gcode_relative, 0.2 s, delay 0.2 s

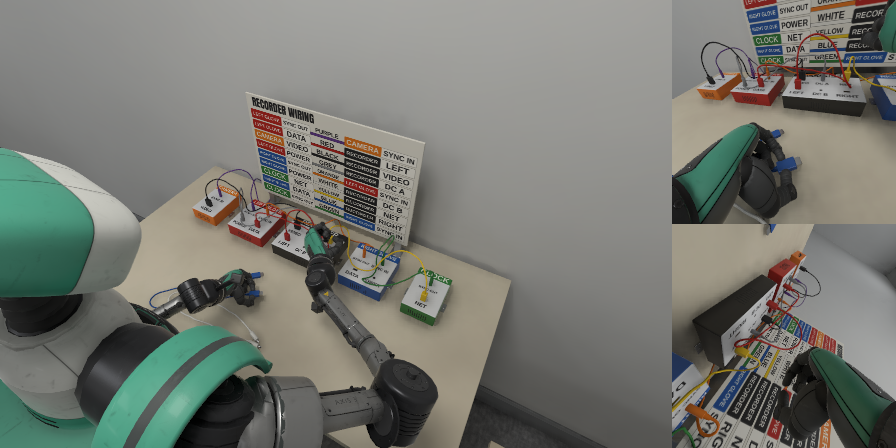R 597 -48 157, 97 -13 -18, 13 99 0, 0, tips 18 36 106, 19 58 107, 6 44 74, -10 40 66, -21 39 60. L 394 93 26, 28 -38 -88, -81 -59 0, 5, tips 18 -32 106, 18 -60 108, 6 -43 69, -10 -40 61, -21 -39 55. Base. Camera -26 -421 917, 61 36 -70, 50 -87 -1

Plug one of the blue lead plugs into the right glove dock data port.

T2 G91 G1 X0.8 Y0.1 Z11.5 A1.1 B0.9 C-2.6 S0.0
T2 M100 (thumb) -0.3 -1.9 0.2
T2 M100 (index) 0.3 2.3 -1.5
T2 M100 (middle) 0.0 -1.0 -0.2
T2 M100 (ring) 0.1 -0.8 -1.0
